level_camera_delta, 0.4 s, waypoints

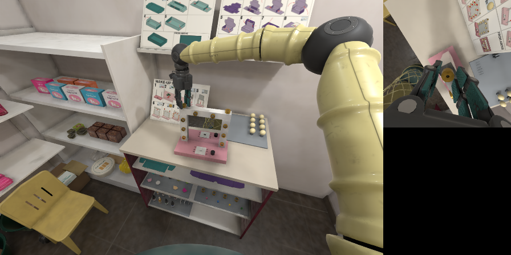R -42 388 681, 0 100 0, 86 0 50, 33. Base. Camera 677, 0 63 78, 100 0 0

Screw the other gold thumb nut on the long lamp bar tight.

R501501501500403500500 B500500500
